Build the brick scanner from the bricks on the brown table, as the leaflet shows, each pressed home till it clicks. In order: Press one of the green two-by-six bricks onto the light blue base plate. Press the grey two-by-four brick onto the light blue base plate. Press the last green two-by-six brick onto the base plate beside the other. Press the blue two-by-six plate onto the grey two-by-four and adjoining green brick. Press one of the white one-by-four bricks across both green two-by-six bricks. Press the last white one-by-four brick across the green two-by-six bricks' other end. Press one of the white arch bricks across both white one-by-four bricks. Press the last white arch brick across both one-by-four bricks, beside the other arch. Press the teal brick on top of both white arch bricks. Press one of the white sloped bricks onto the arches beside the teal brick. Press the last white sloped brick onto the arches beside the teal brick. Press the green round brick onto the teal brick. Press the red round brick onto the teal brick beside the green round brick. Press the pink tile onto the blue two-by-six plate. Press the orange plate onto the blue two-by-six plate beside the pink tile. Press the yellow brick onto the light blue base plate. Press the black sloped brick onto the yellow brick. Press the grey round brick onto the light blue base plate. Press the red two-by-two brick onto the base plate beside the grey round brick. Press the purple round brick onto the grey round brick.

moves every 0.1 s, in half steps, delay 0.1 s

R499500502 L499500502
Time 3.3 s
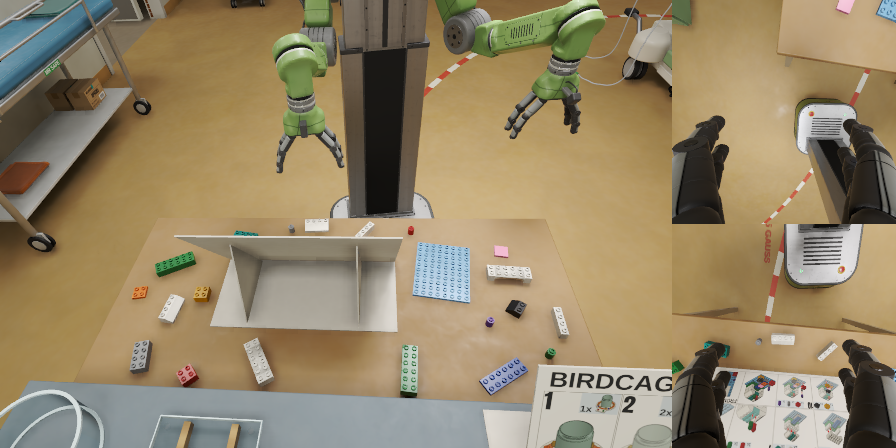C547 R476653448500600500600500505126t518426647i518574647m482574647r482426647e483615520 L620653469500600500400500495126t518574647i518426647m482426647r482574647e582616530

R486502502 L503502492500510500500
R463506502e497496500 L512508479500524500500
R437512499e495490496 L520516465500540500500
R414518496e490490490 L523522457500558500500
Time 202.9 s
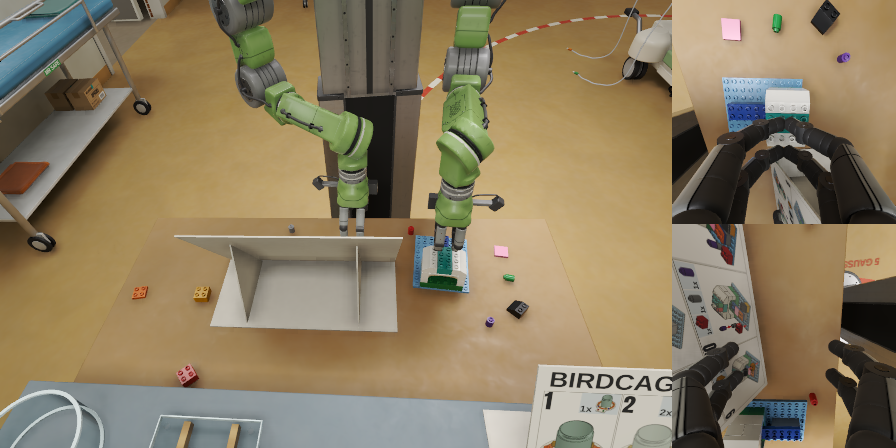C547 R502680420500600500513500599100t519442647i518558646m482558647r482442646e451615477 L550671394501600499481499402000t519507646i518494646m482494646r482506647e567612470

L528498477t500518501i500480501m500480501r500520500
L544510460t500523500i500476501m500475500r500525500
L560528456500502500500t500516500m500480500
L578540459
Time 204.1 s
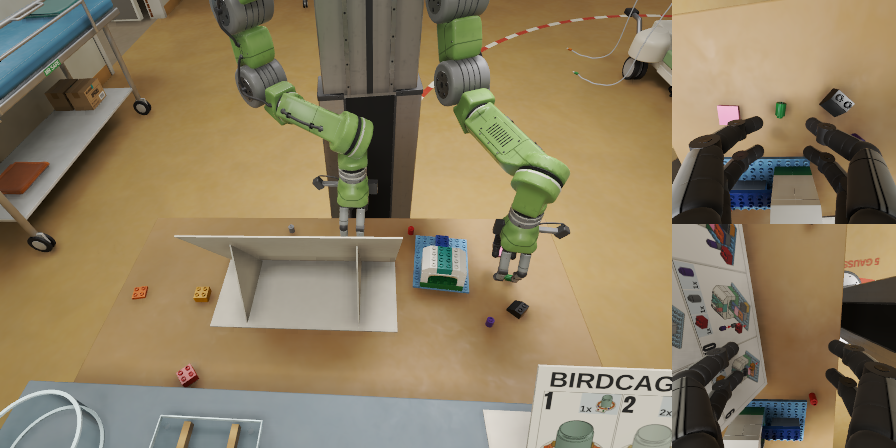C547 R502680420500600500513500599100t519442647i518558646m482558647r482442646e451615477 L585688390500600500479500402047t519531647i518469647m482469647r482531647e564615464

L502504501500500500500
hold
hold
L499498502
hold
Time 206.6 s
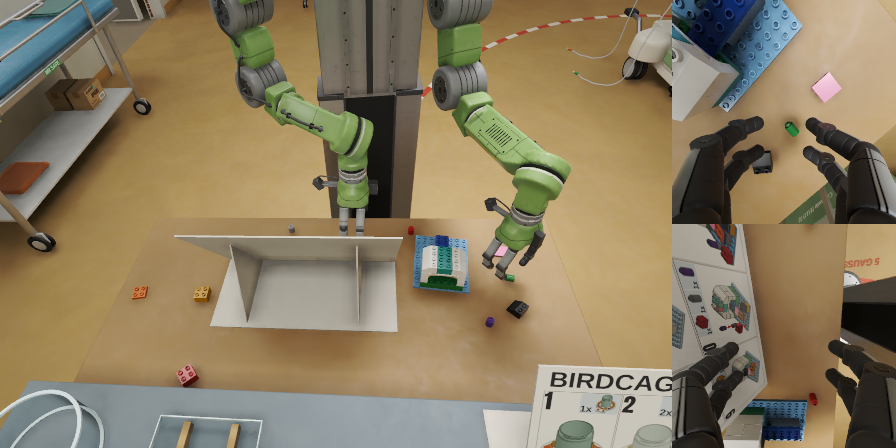C547 R502680420500600500513500599100t519442647i518558646m482558647r482442646e451615477 L585687391500600500580500560046t519531647i518469647m482469647r482531647e564619465

L499498502500424500500
L500498503500434500500
L500500503500448500500
L502506501500466500500
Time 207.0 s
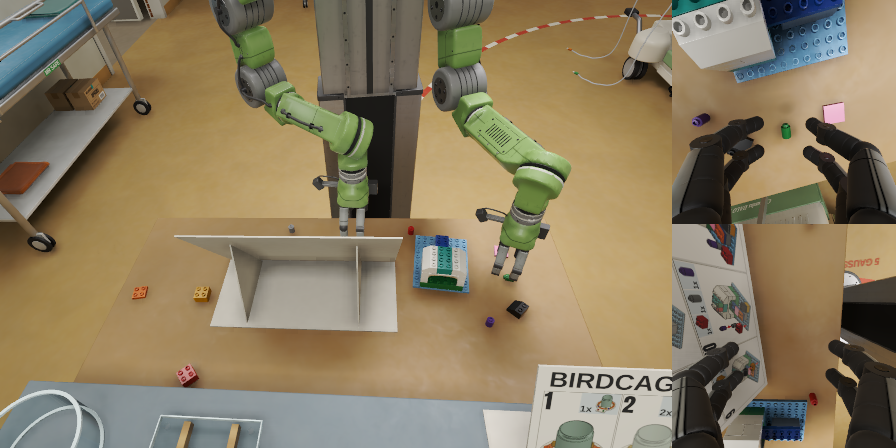C547 R502680420500600500513500599100t519442647i518558646m482558647r482442646e451615477 L586687391500600500539500592046t519531647i518469647m482469647r482531647e564619465

L500510503500484500500
L500506503500494500500
hold
hold
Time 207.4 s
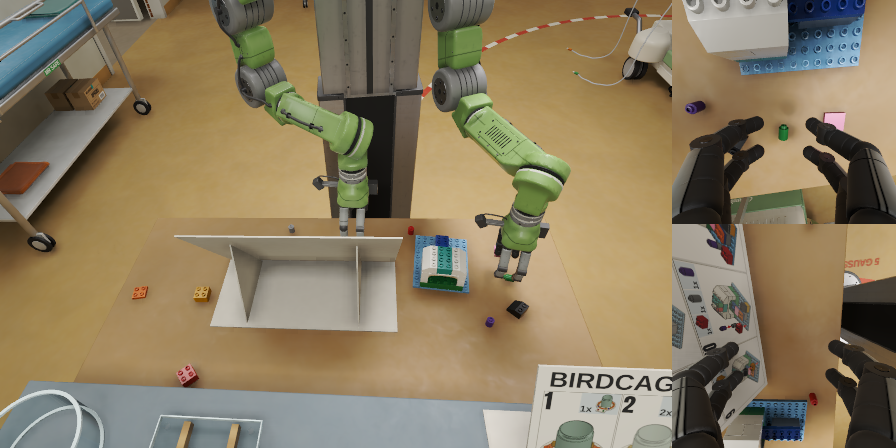C547 R502680420500600500513500599100t519442647i518558646m482558647r482442646e451615477 L586688392500600500528500596046t519531647i518469647m482469647r482531647e564620465

L499512502
L499528502499502502500
L499540502
L499542502500502500500
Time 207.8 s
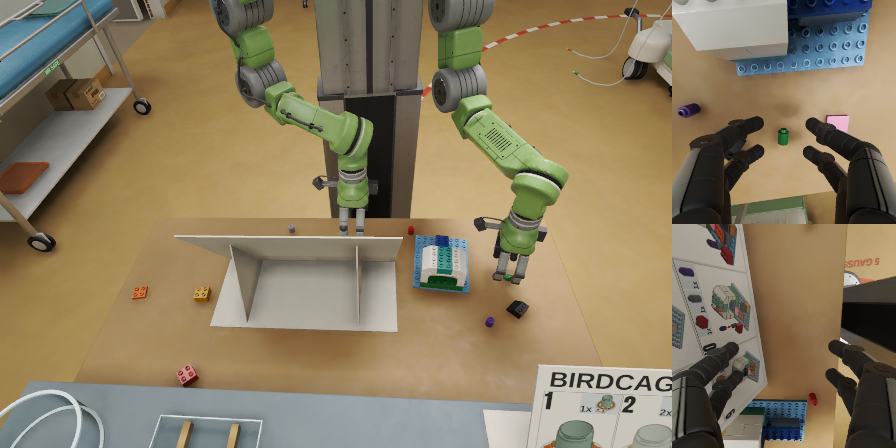C547 R502680420500600500513500599100t519442647i518558646m482558647r482442646e451615477 L586692392500600500529500596046t519531647i518469647m482469647r482531647e564620465

L498538503
L499526502498502499500
L500514503
L499504502
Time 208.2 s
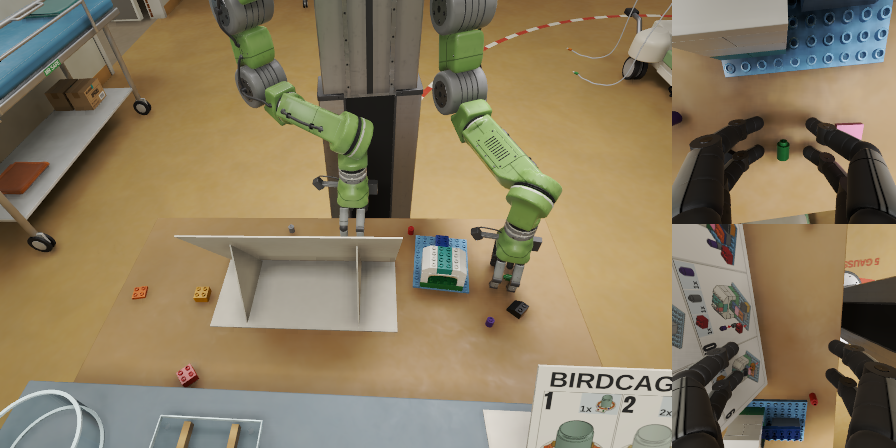C547 R502680420500600500513500599100t519442647i518558646m482558647r482442646e451615477 L585699392500600500530500596046t519531647i518469647m482469647r482531647e564621464

L499500502
hold
Lt500497500i500503500m500503500r500497500
Lt500495500i500506500m500505500r500495500
Lt500495500m500505500r500495500
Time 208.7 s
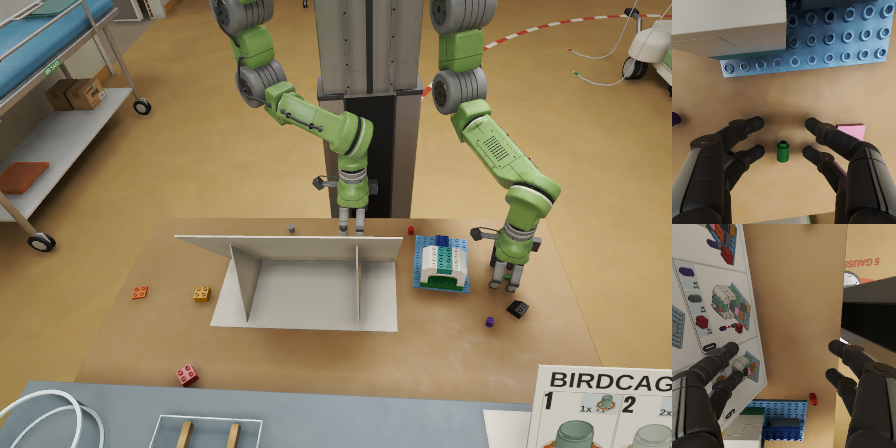C547 R502680420500600500513500599100t519442647i518558646m482558647r482442646e451615477 L585699392500600500530500596043t519530647i518471647m482470647r482530647e564621464

Lt500494500i500506500m500505500r500495500
Lt500495500i500506500m500505500r500495500
Lt500494500i500506500m500505500r500495500
Lt500495500i500506500m500505500r500495500
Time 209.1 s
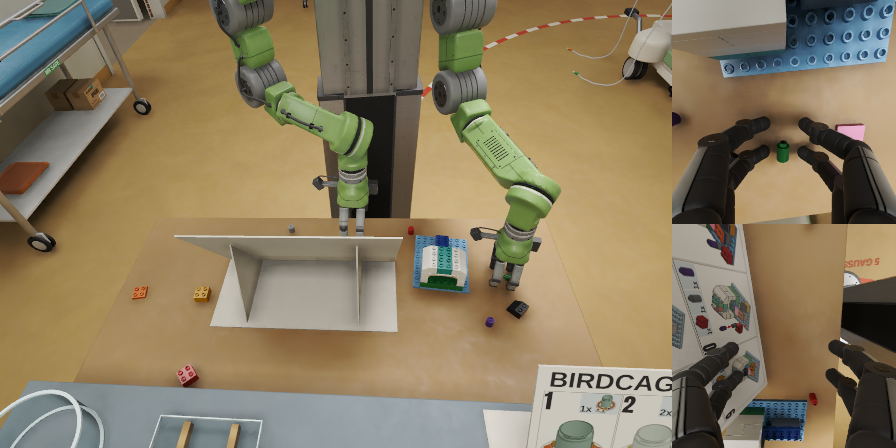C547 R502680420500600500513500599100t519442647i518558646m482558647r482442646e451615477 L585699392500600500530500596029t519522647i518478647m482477647r482524647e564621464

Lt500495500i500506500m500505500r500495500
Lt500495500i500506500m500505500r500495500
Lt500495500i500506500m500505500r500495500
Lt500495500i500506500m500505500r500495500
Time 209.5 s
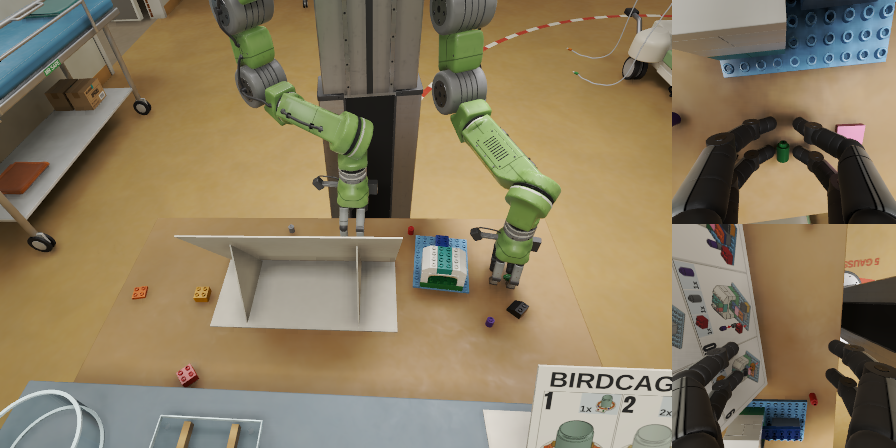C547 R502680420500600500513500599100t519442647i518558646m482558647r482442646e451615477 L585699392500600500530500596015t519516647i518485647m482482647r482518647e564621464

Lt500495500i500506500m500505500r500495500
Lt500495500i500506500m500505500r500495500
Lt500495500i500506500m500501500r500499500
Lt500495499i500505499m500500499r500500499
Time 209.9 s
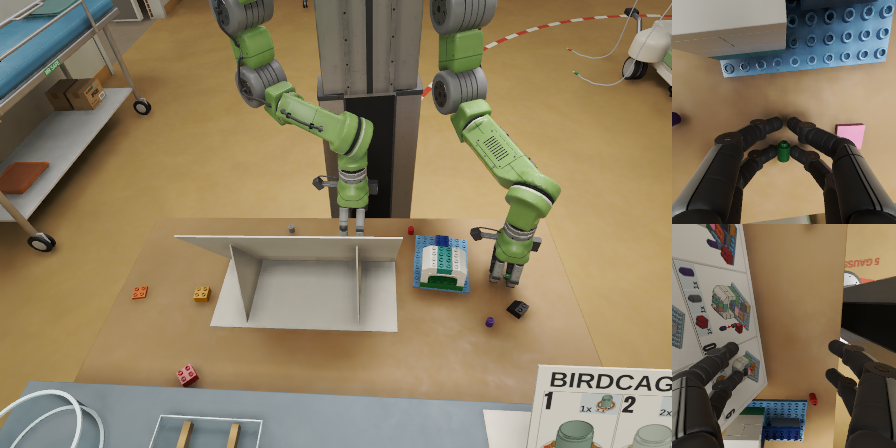C547 R502680420500600500513500599100t519442647i518558646m482558647r482442646e451615477 L585699392500600500530500596002t519509647i518492647m482486647r482514647e564621464

Lt500499499m500505498r500495498
Lt500496497i500507496m500510496r500490496
Lt500497498i500506497m500509497r500491497
Lt500498499i500504498m500507498r500493498
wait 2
L502480501
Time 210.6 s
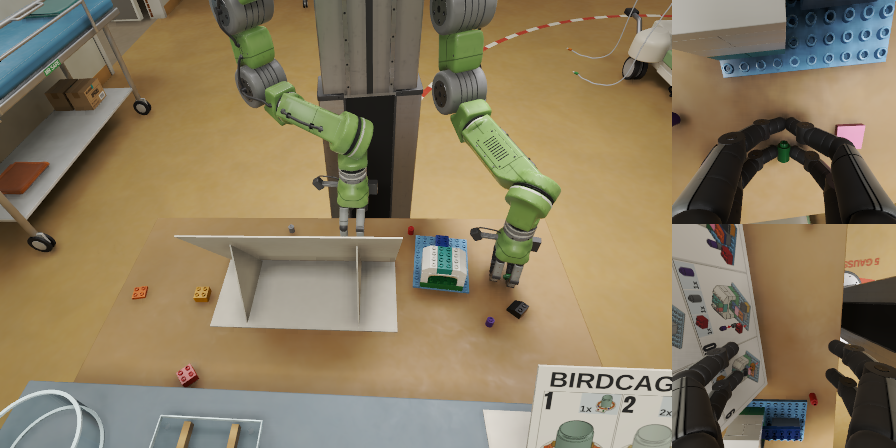C547 R502680420500600500513500599100t519442647i518558646m482558647r482442646e451615477 L585699392500600500530500596000t519508646i518495646m482486647r482514647e564621464

L504462501500504500500
L514456501500524500500
L522462502500546500500
L524472501500566500500
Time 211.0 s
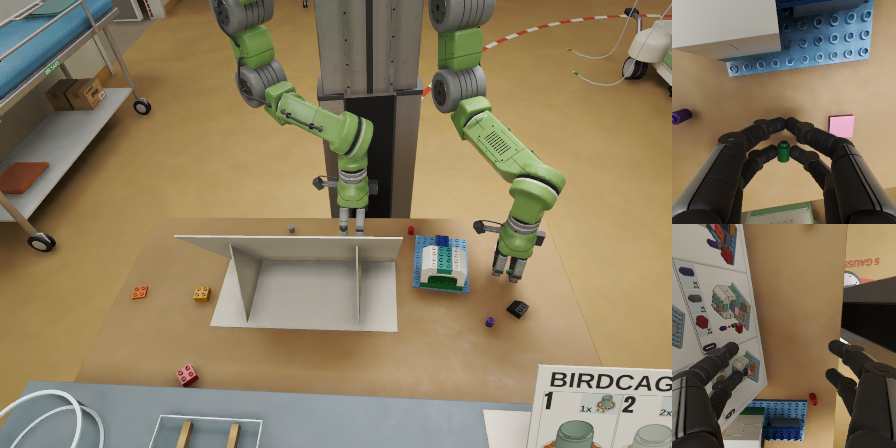C547 R502680420500600500513500599100t519442647i518558646m482558647r482442646e451615477 L587693392500600500536500593000t519508646i518495646m482486647r482514647e563620465

L524480501500580500500
L524486501500588500500
L524488501501588498500
L523488503501588498500
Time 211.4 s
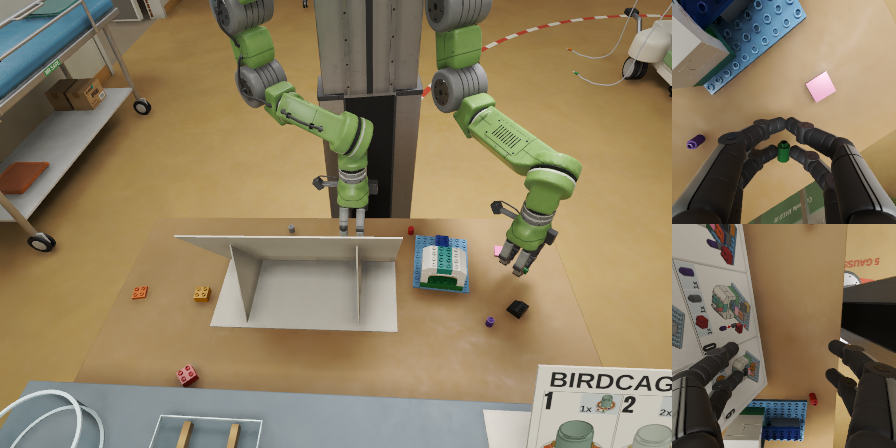C547 R502680420500600500513500599100t519442647i518558646m482558647r482442646e451615477 L592689392499600499579501562000t519508646i518495646m482486647r482514647e564619464

L523488503501590498500
L523490503500590500500
L524490501500590500500
L524490501500588500500
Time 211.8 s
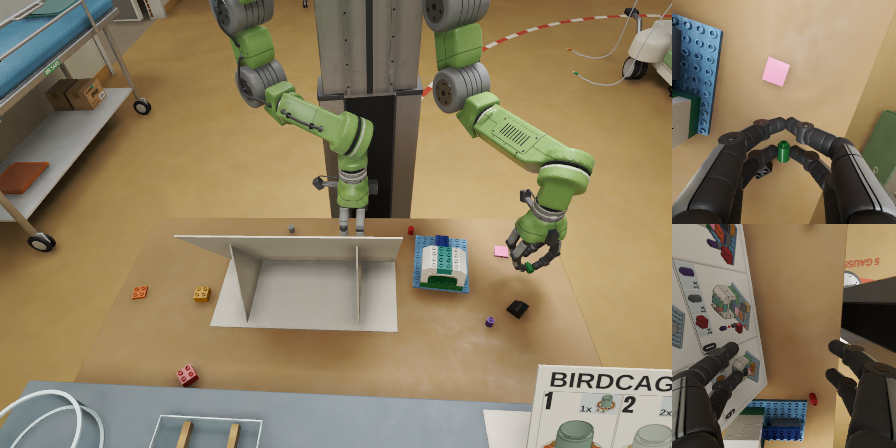C547 R502680420500600500513500599100t519442647i518558646m482558647r482442646e451615477 L597687393500600500600500502000t519508646i518495646m482486647r482514647e564618462

L524492501501588498500
L524492501500588500500
L524492501500590500500
L524492501498590499500
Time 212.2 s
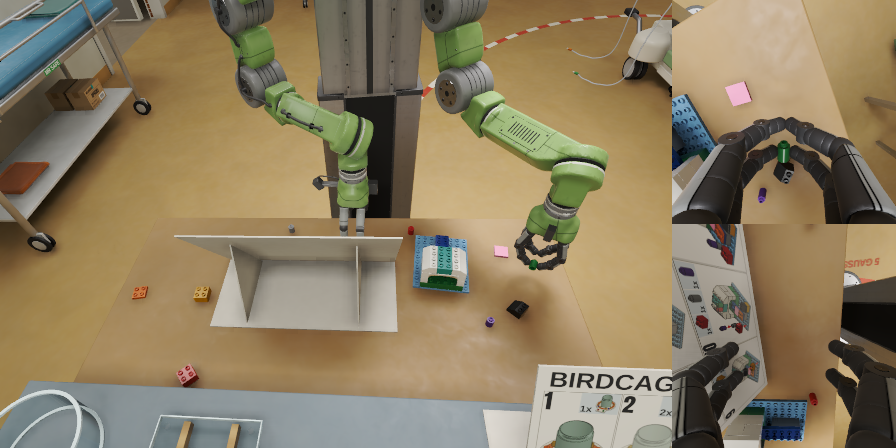C547 R502680420500600500513500599100t519442647i518558646m482558647r482442646e451615477 L602685393500600500582501442000t519508646i518495646m482486647r482514647e565617460

L524492501498588499500
L526492503500586500500
L524492501500584500500
L522492502498574499500i500503499
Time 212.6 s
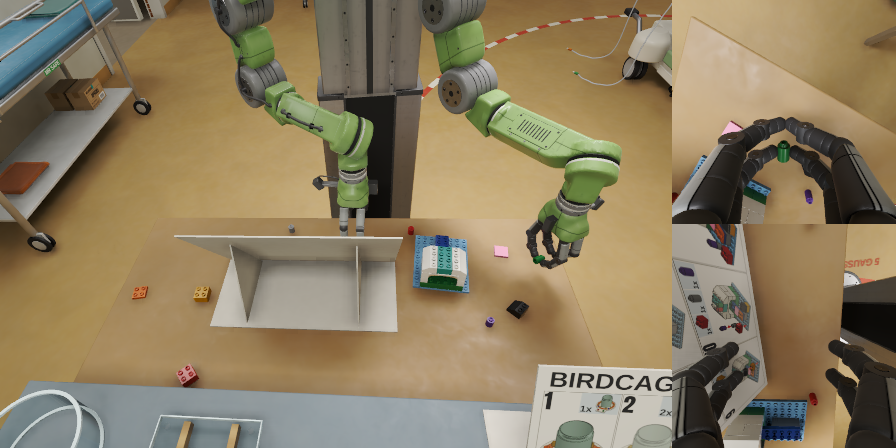C547 R502680420500600500513500599100t519442647i518558646m482558647r482442646e451615477 L607683393500600500531500405000t519508646i518495646m482486647r482514647e567616458

L520492503500560497500
L520492503501542498500
L522492502500528497500e505492494
L512494501496514479500i500503498e487496520
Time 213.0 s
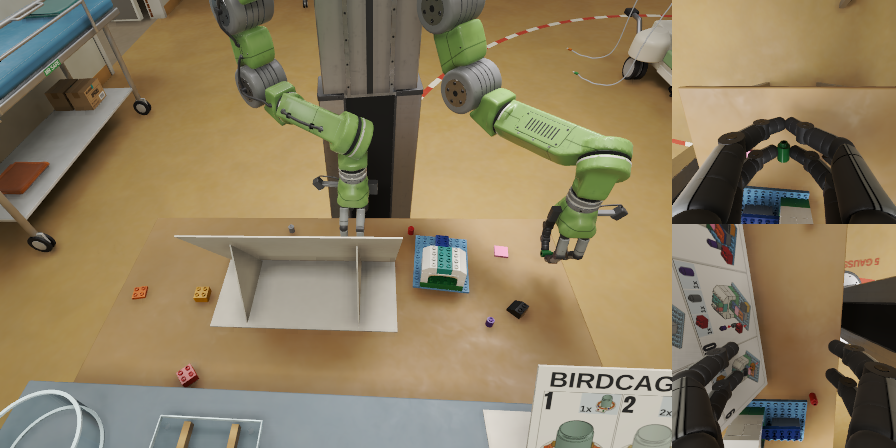C547 R502680420500600500513500599100t519442647i518558646m482558647r482442646e451615477 L612682393500600500488500401000t519508646i518494646m482486647r482514647e568615456

L498494503494504459500e466502550
L488496506491500450500
L488498506489500446500
L489504504489500446500i500504499
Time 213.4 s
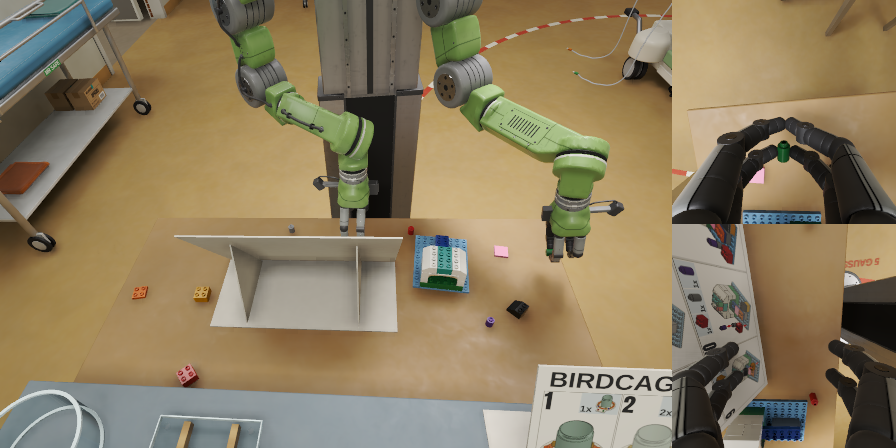C547 R502680420500600500513500599100t519442647i518558646m482558647r482442646e451615477 L613681393523597497482501402000t519508646i518494646m482486647r482514647e563615464

L489508501489500449500
L489514501489500449500
L489520504489500449500
L490524503489500449500
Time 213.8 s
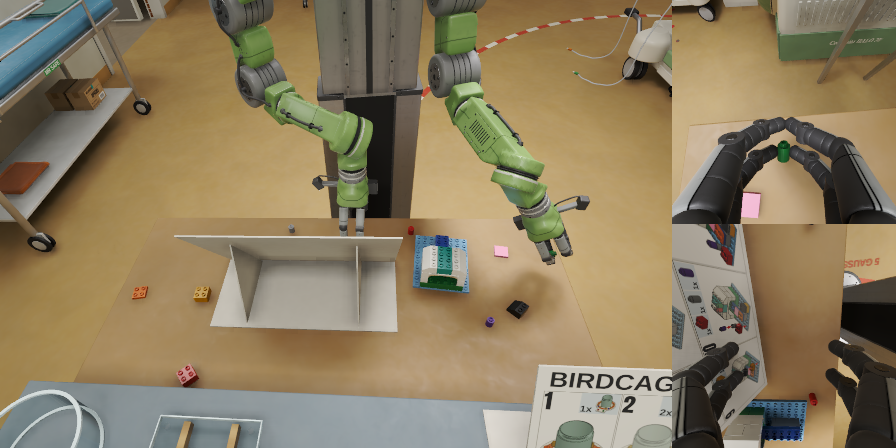C547 R502680420500600500513500599100t519442647i518558646m482558647r482442646e451615477 L612682394558581490482501402000t519508646i518495646m482486647r482514647e562616474

L489526501489500449500
L489528501488500447500
L490530503490500451500
L493528502493500469500
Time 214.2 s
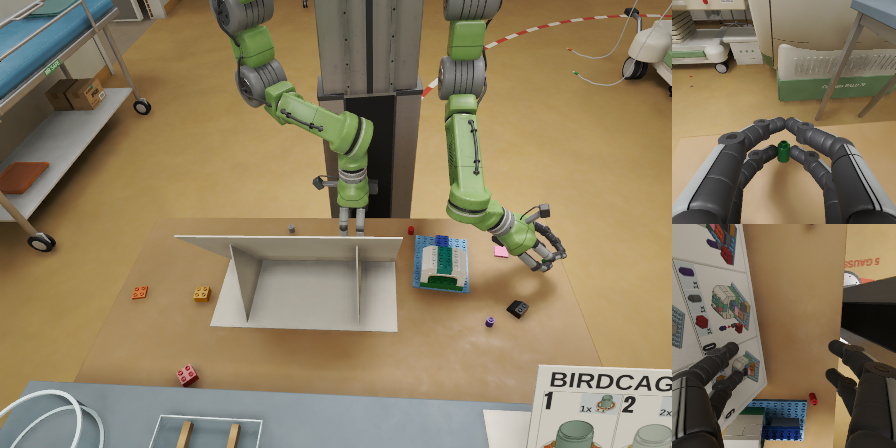C547 R502680420500600500513500599100t519442647i518558646m482558647r482442646e451615477 L611687394583553485482501402000t519508646i518495646m482486647r482514647e566619472

L497524500496500489500
L500522500498500499500
L500518500
L500510503
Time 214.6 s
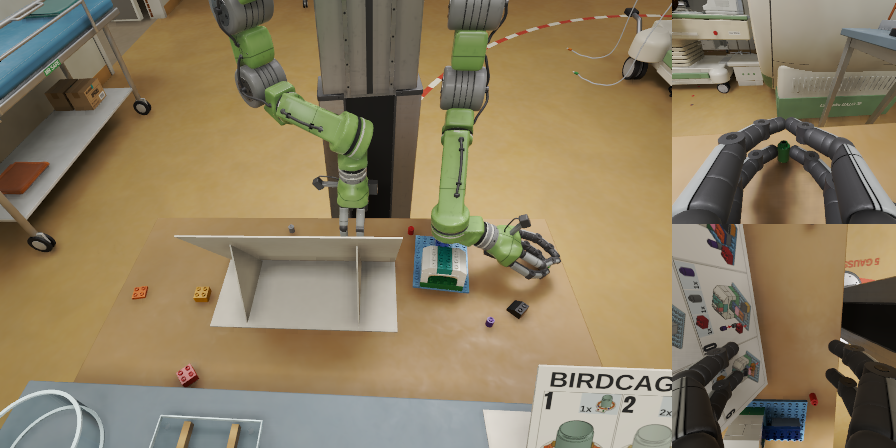C547 R502680420500600500513500599100t519442647i518558646m482558647r482442646e451615477 L610692394590540483482500402000t519508646i518495646m482486647r482514647e566621465

hold
hold
hold
L500504500
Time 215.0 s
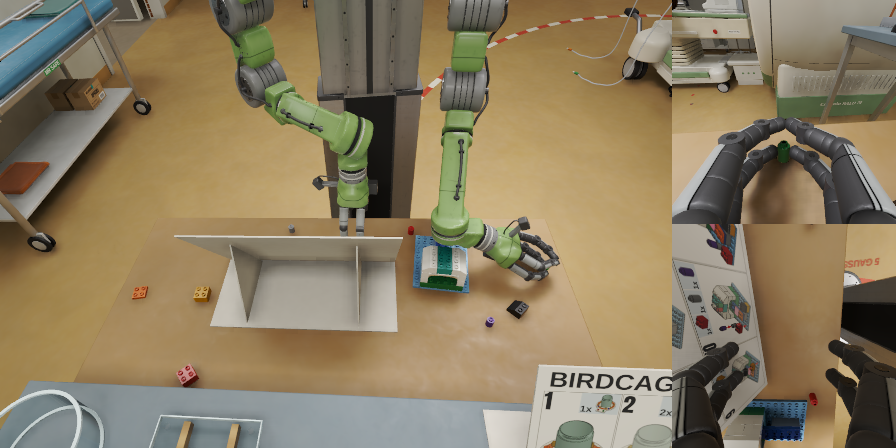C547 R502680420500600500513500599100t519442647i518558646m482558647r482442646e451615477 L610693394590541483482500402000t519508646i518495646m482486647r482514647e566621465

L500510500
L500510500
L500508500
L499506502
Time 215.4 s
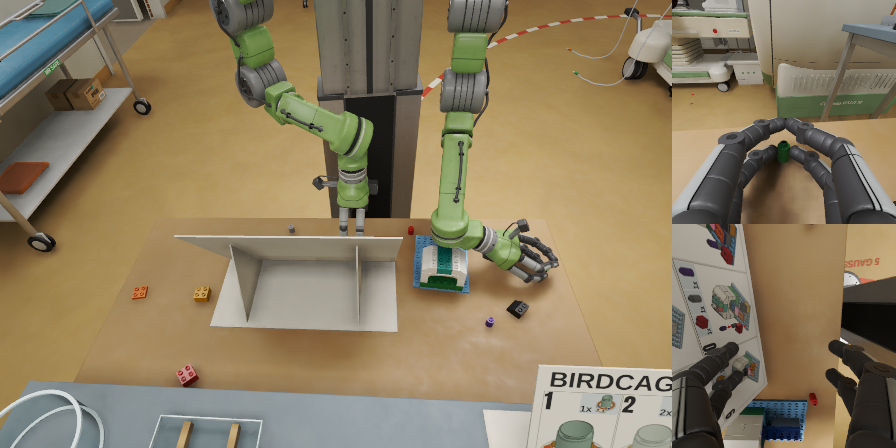C547 R502680420500600500513500599100t519442647i518558646m482558647r482442646e451615477 L610695394590541483482500402000t519508646i518495646m482486647r482514647e566622464

hold
L500504503
L502504501
hold
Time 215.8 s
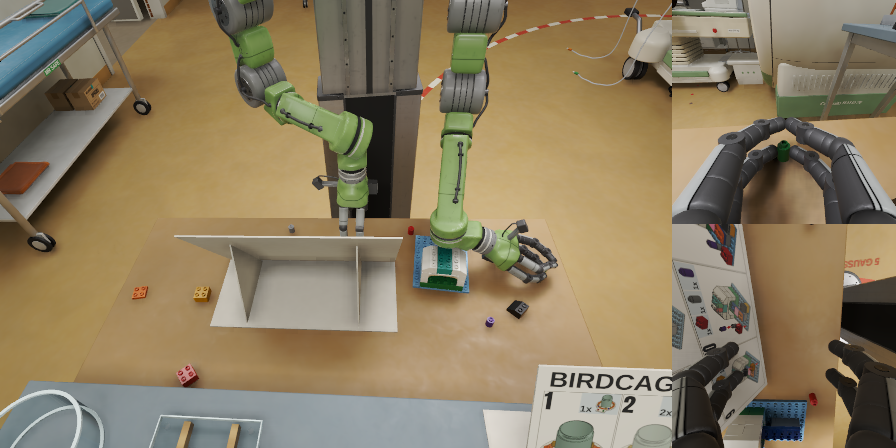C547 R502680420500600500513500599100t519442647i518558646m482558647r482442646e451615477 L610695394590541483482500402000t519508646i518495646m482486647r482514647e566622463

hold
L500500500
hold
hold
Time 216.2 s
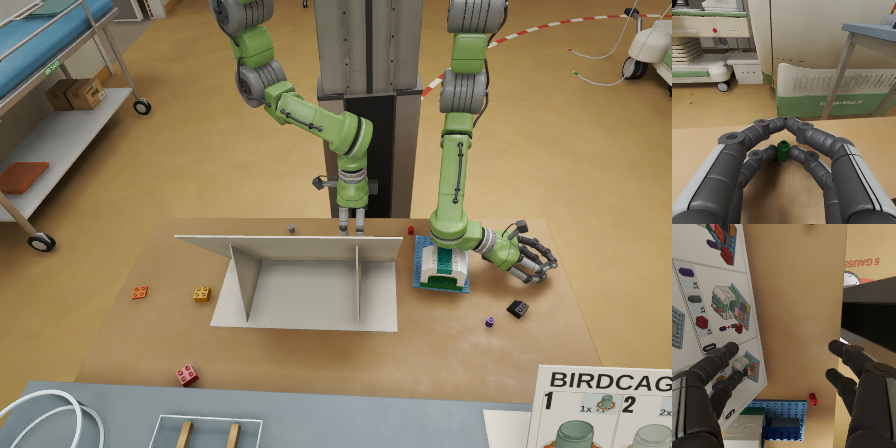C547 R502680420500600500513500599100t519442647i518558646m482558647r482442646e451615477 L610695394590541484482500402000t519508646i518495646m482486647r482514647e566622463

hold
L500500500
hold
hold
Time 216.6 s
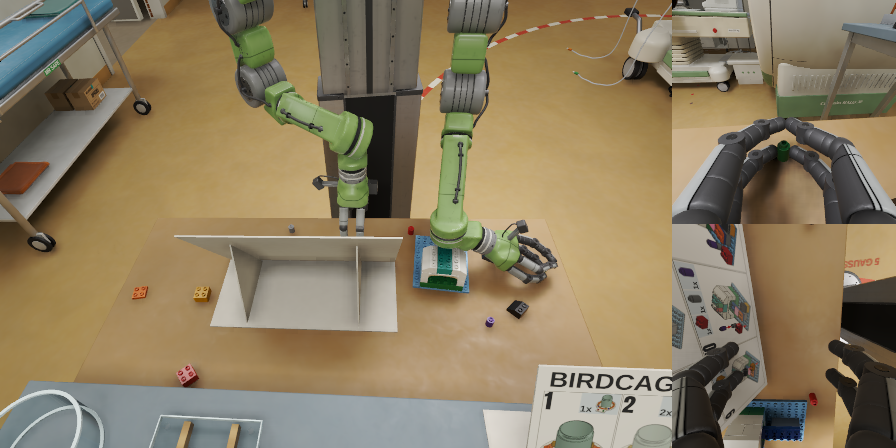C547 R502680420500600500513500599100t519442647i518558646m482558647r482442646e451615477 L610695394590541484482500402000t519508646i518495646m482486647r482514647e566622463

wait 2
Lt500501500i500500499m500505498r500496498
Lt500511501i500489500m500495499r500505499
Lt500520501i500478501m500486500r500515500
Lt500520500i500477501m500484500r500516500
